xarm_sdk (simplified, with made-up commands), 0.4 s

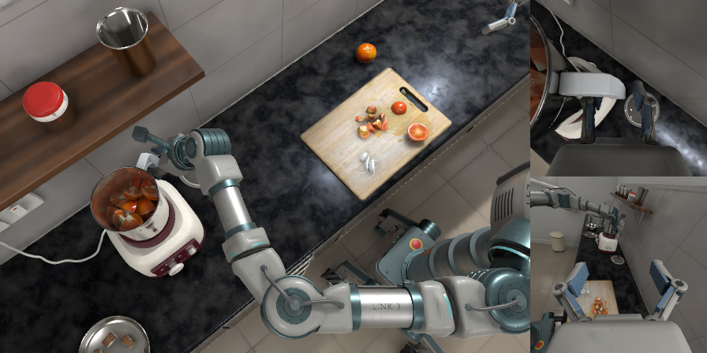R 407 -177 426, 34 94 -7, 90 -30 32, 96. L 696 470 231, 60 36 -72, 50 -86 -1, 47. Camera 254 533 1086, 26 -23 -94, -70 -71 -2
right.set_servo_cartesian([406.6, -177.2, 425.8, 102.6, -70.9, 148.2])
right.set_gripper_position(850)
left.set_servo_cartesian([696.3, 470.1, 231.3, -179.2, -44.0, 29.6])
left.set_gripper_position(415)

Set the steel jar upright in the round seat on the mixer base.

right.set_servo_cartesian([406.0, -177.2, 426.2, 102.3, -70.8, 148.4])
left.set_servo_cartesian([659.7, 450.7, 259.6, -180.0, -44.3, 30.3])
